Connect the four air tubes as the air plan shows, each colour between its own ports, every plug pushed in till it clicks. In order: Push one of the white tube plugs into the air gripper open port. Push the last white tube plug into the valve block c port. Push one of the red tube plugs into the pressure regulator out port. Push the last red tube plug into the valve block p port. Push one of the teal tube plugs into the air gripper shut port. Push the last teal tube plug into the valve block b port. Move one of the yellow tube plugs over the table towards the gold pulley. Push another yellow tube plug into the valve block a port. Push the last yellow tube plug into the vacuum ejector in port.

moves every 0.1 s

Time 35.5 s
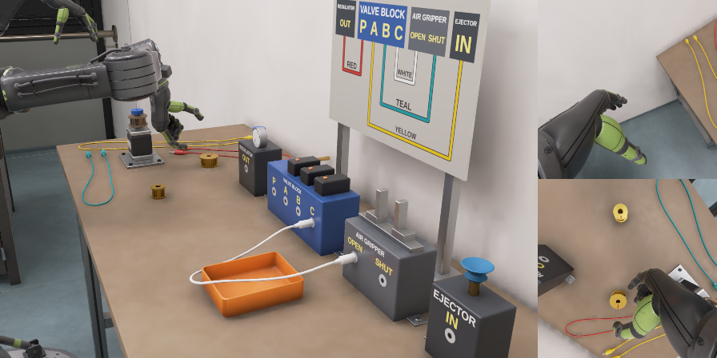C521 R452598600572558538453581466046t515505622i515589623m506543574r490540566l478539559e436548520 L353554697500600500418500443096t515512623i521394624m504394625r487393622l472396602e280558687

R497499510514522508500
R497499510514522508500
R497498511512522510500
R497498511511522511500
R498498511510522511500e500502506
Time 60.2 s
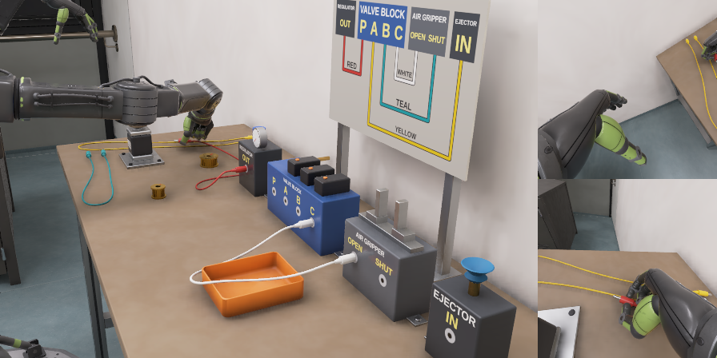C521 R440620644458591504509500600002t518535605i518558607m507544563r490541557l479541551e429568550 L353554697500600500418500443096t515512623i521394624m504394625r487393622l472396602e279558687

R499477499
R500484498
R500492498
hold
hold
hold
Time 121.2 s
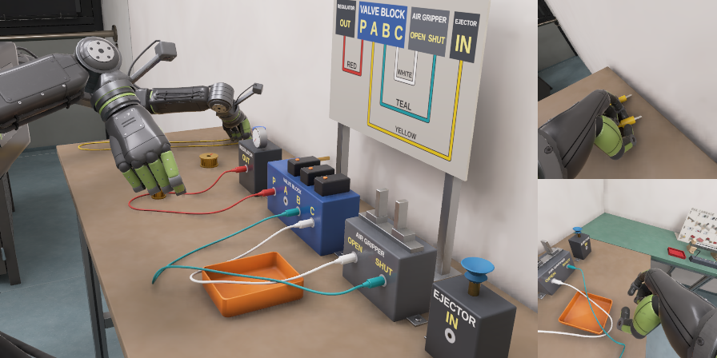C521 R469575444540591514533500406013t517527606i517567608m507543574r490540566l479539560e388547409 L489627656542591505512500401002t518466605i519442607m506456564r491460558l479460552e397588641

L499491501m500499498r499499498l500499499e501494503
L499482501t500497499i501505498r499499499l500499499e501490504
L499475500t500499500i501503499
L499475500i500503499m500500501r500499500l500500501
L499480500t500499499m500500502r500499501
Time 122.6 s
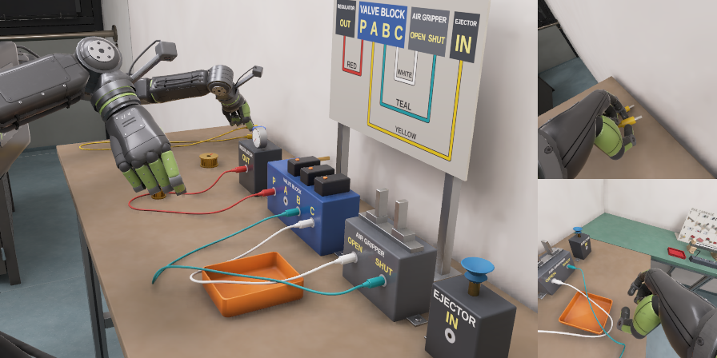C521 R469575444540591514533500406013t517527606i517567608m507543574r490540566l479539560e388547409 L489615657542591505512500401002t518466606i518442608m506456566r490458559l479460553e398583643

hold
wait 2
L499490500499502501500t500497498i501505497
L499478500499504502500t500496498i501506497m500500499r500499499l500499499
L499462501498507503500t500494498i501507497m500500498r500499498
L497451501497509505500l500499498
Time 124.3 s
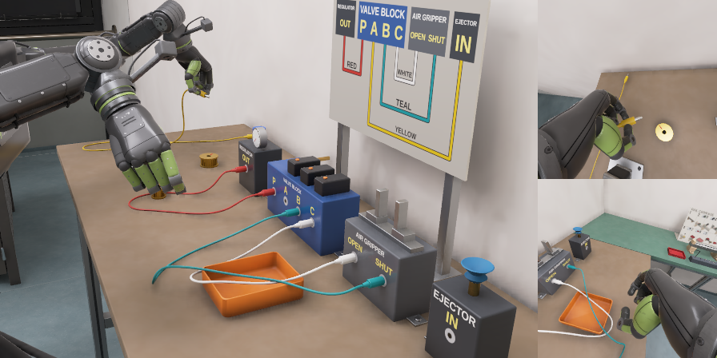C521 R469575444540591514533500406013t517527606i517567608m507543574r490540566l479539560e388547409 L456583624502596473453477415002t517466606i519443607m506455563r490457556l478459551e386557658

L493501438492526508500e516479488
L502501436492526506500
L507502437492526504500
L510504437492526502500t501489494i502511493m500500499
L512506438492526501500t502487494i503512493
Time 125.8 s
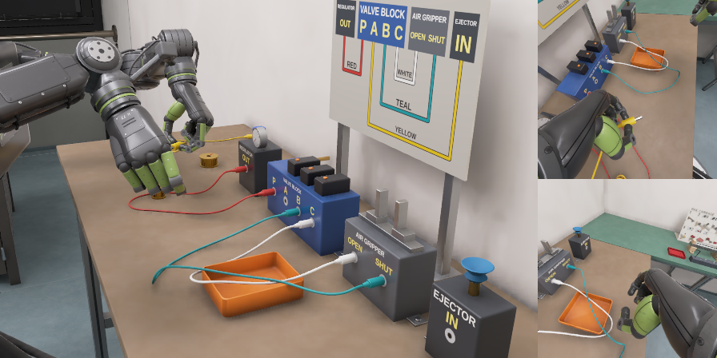C521 R469576444540591514533500406013t517527606i517567608m507543574r490540566l479539560e388547409 L454587520460588474415475546002t518466606i519443607m506455562r490457556l478459551e420561610

L473500446492518491500t501490495i502510494r500500499
L478513457493516492500t501489494i502511493
L484526468494514493500t502488494i503512493
L490535482495511495500t502487493i503513492
L494541491495509496500t501489494i502511493
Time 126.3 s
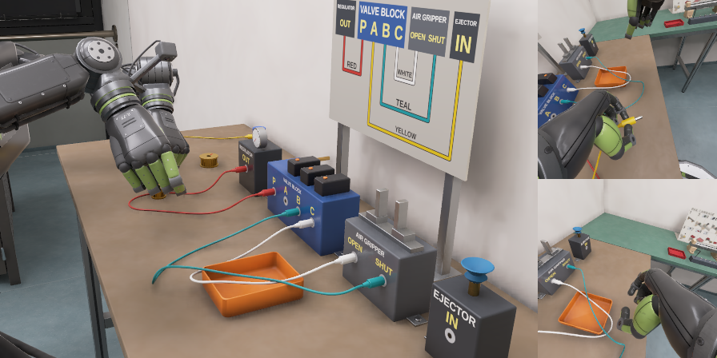C521 R469576444540591514533500406013t517527606i517567608m507543574r490540566l479539560e388547409 L444597498465590475430493571002t518466606i518443607m506455562r490457556l478459551e421571598

L497544496496507497500t501490495i502510494
L498542498497506497500t500495498i501506497l500499499
L498534499498504497500
L499526500499502498500e496513500
L499519500499501499500t501494497e497509500
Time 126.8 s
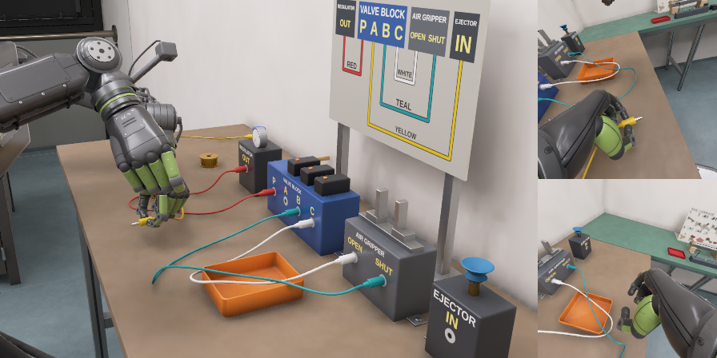C521 R469576444540591514533500406013t517527606i517567608m507543574r490540566l479539560e388547409 L443617496467591474437499578002t517466606i518443608m506455562r490457556l478458550e418584599

L499516501e497509499
L499514501e497507499
L499512501500500500500t501496498i501505498
L499506501t500498499i500502499
Lt500501500i500499500
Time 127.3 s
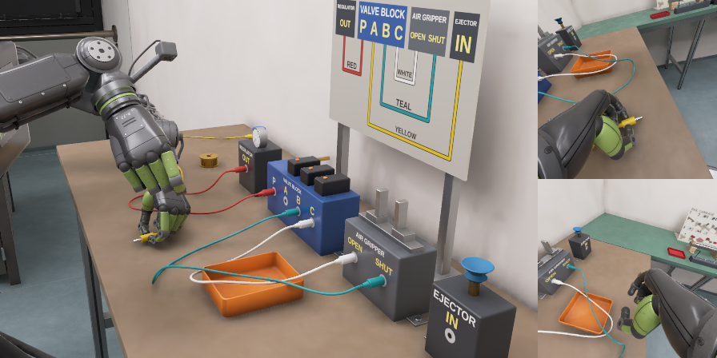C521 R469576444540591514533500406013t517527606i517567608m507543574r490540566l479539560e388547409 L443625496467591474437500578002t518466607i518443608m506455562r490457556l478458550e416587599

Lt500504501i500497500
Lt500506501i500495500
Lt500508500i499491499m500501505r500502504l500502503
Lt500503499i499493500m500501506l501503504
Li499496500m500500506r500502507l500502504
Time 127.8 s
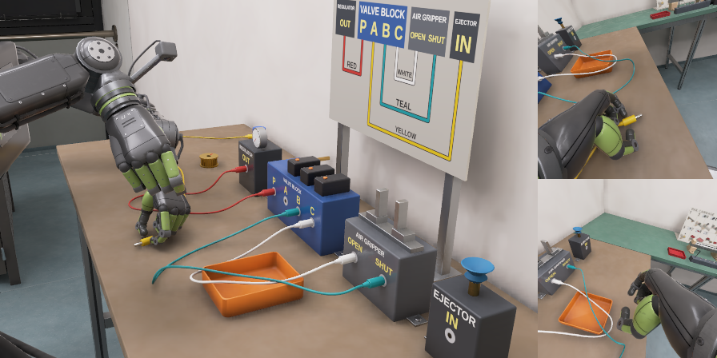C521 R469576444540591514533500406013t517527606i517567608m507543574r490540566l479539560e388547409 L443625496467591474437500578014t518474607i518434607m506456566r490459558l478460553e416587599

Lm500500506l501502504
Lm500500505l501501505
L499498501m500501505r500500502
L499493501r500500502
L499486501r500500502
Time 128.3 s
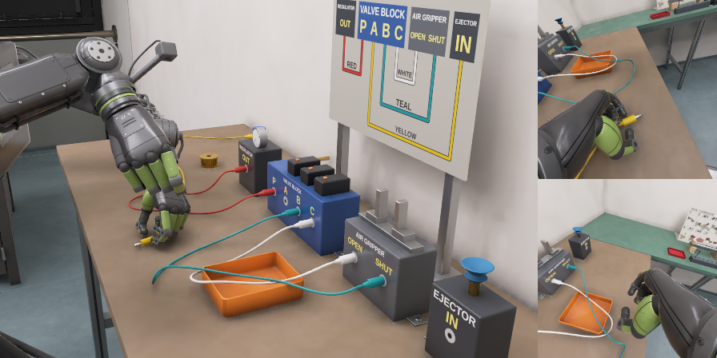C521 R469576444540591514533500406013t517527606i517567608m507543574r490540566l479539560e388547409 L443624496467591474437500578013t518473606i517433608m506456574r490459564l479461559e417587599

L499478501r500500502l500500501
L499474501
L498477500
L498483500
L499490501
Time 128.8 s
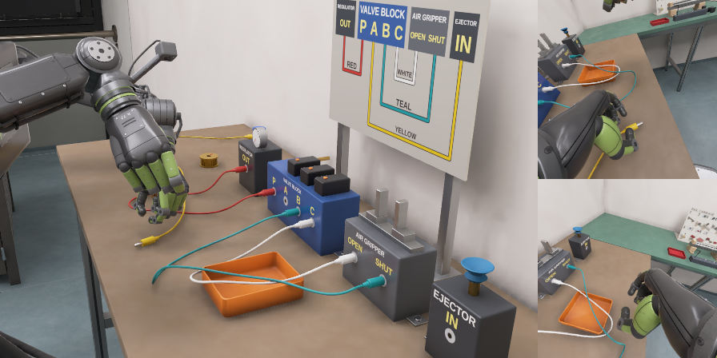C521 R469576444540591514533500406013t517527606i517567608m507543574r490540566l479539560e388547409 L443613496467591474437500578013t518473606i517433608m506456574r490459566l479461560e418582599

L499496501
hold
hold
L499493501501497501500
L499485501503493503500
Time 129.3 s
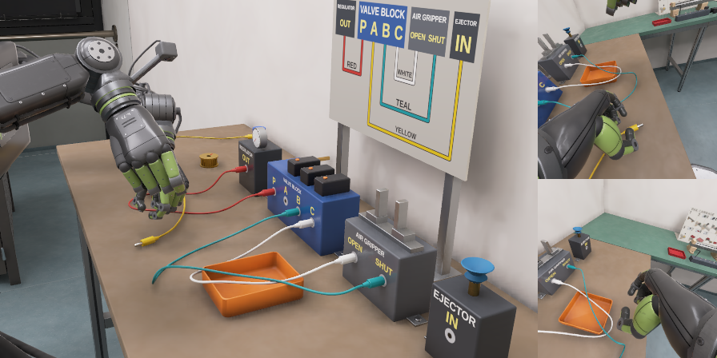C521 R469576444540591514533500406013t517527606i517567608m507543574r490540566l479539560e388547409 L443610496467590474435498576013t518473606i517433608m506456574r490459566l479461560e419581599

L499476503505487505500
L499470509506482506500
L500468527507479507500
L501470545508478508500e501473527
L501476557507480508500e496477539
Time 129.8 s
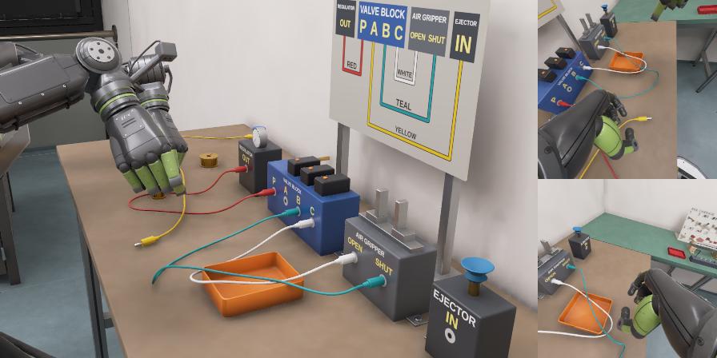C521 R469576444540591514533500406013t517527606i517567608m507543574r490540566l479539560e388547409 L444595510465589472414480547013t518473606i517433608m506456574r490459566l479461560e421568605

L501482563506482508500
L501484564506483507500
L501485563506484507500
L502485563507484507500
L502486564507483507500
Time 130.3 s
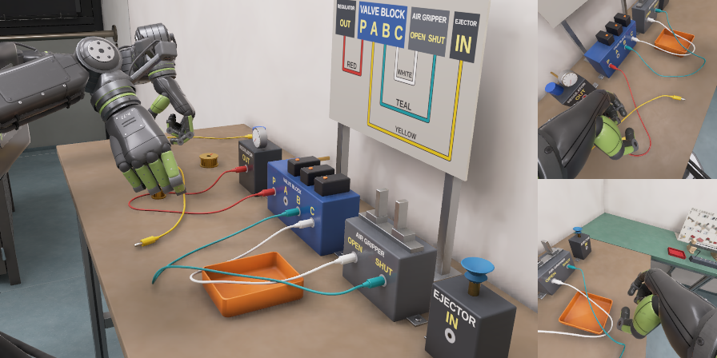C521 R469575444540591514533500406013t517527606i517567608m507543574r490540566l479539560e388547409 L445587544463588470407465514013t518473606i517433608m506456574r490459566l479461560e414561628

L501488564506482505500
L501490565506481504500e477489536
L502491565506479503500e474487533
L502493565506478502500
L502496565506476500500
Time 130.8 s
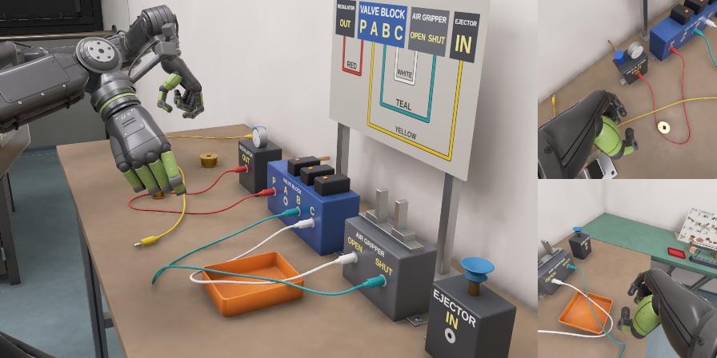C521 R469576444540591514533500406013t517527606i517567608m507543574r490540566l479539560e388547409 L447583578471589466412461473013t518473606i517433608m506456574r490459566l479461560e400556647

L502498564507475499500
L502499565507474498500
L503499564507473498500
L505500563507473497500
L508502562507474496500e479499513
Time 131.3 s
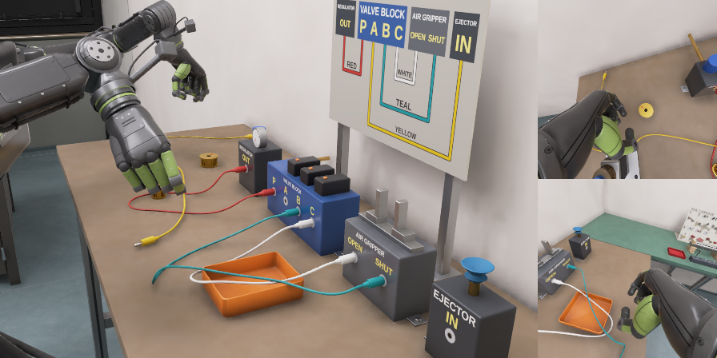C521 R469575444540591514533500406013t517527606i517567608m507543574r490540566l479539560e388547409 L450583613492594468435470430013t518473606i517433608m506456574r490459566l479461560e385555658

L512506561507474494500e482498510
L516508559507474493500
L521512556506475491500
L525514553506476489500
L528518550507477488500
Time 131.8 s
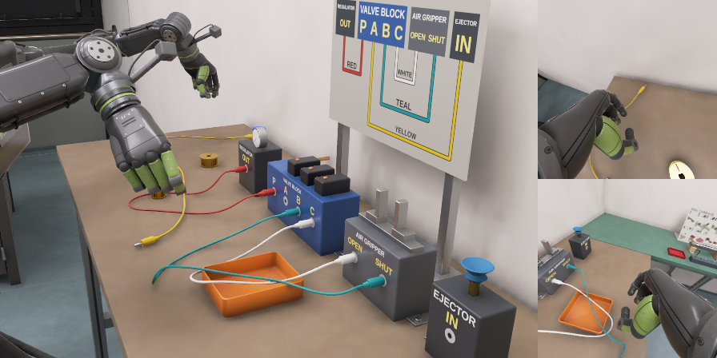C521 R469575444540591514533500406013t517527606i517567608m507543574r490540566l479539560e388547409 L462590645520596481472487405013t518473606i517433608m506456574r490459566l479461560e378557662

L529522547507478488500
L525525540506481489500
L521528533505484491500
L518531527504487492500e510510494
L515532522503489493500
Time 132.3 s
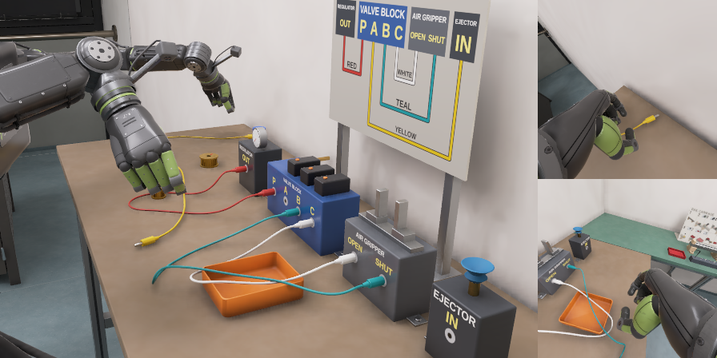C521 R469576444540591514533500406013t517527606i517567608m507543574r490540566l479539560e388547409 L475605665538592499502498400013t518473606i517433608m506456574r490459566l479461560e382563660

L511526515503492495500
L507519509502495497500
L503509504501498498500
L500503501
hold
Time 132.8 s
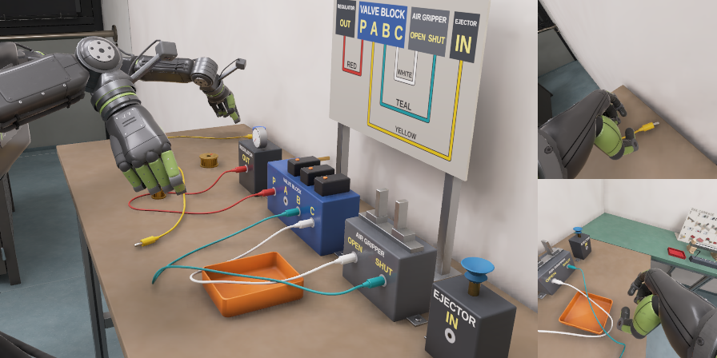C521 R469575444540591514533500406013t517527606i517567608m507543574r490540566l479539560e388547409 L478612670542591504509500400013t518473606i517433608m506456574r490459566l479461560e385567658

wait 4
L500498500
hold
hold
hold
L507505499
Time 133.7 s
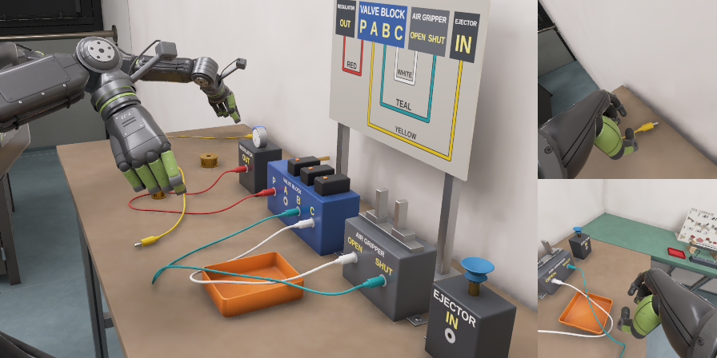C521 R469575444540591514533500406013t517527606i517567608m507543574r490540566l479539560e388547409 L478612669542591504508500400013t518473606i517433608m506456574r490459566l479461560e385567658

L515511499500501500500
L520516500
L520518501500501499500
L513518500
L506516500
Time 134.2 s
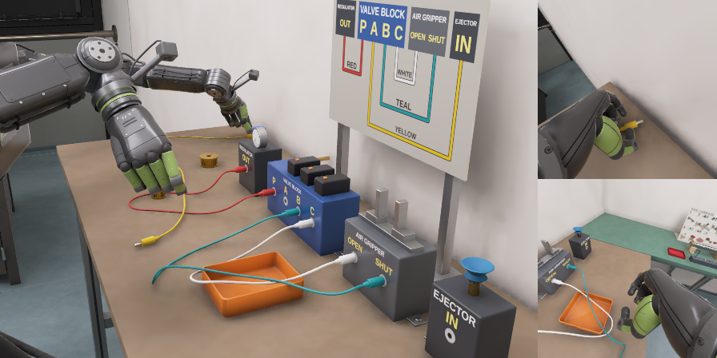C521 R469576444540591514533500406013t517527606i517567608m507543574r490540566l479539560e388547409 L487620669542591503507500400013t518473606i517433608m506456574r490459566l479461560e393571651

L501515500500500500500
L499514500
L499508501
L499502500
hold
